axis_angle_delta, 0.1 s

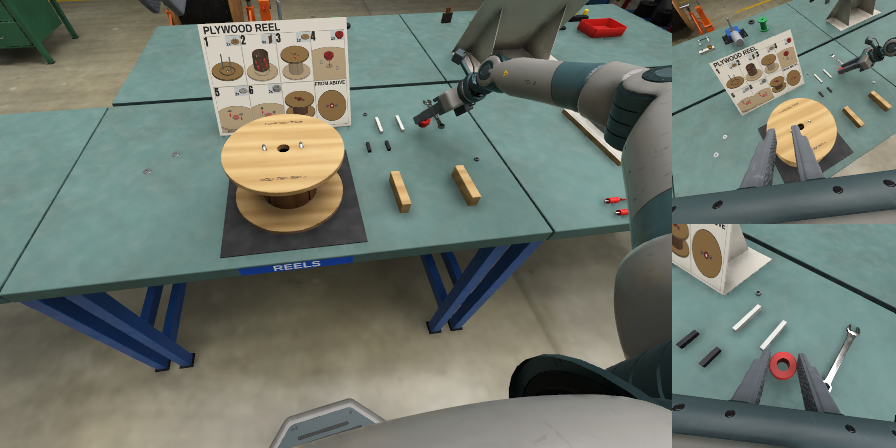R 856 -496 920, 61 23 -76, 35 -94 -1, 41. L 610 68 1327, 56 -34 -76, -50 -86 1, 24. Base. Camera 129 -21 1449, 59 -16 -79, -26 -97 0

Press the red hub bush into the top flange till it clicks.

right position: -1.2 3.5 2.6; rotation: -0.12 -0.06 0.99 4.6; gripper: 3.1
left position: 0.0 0.0 0.0
base: 0.0 0.0 0.0
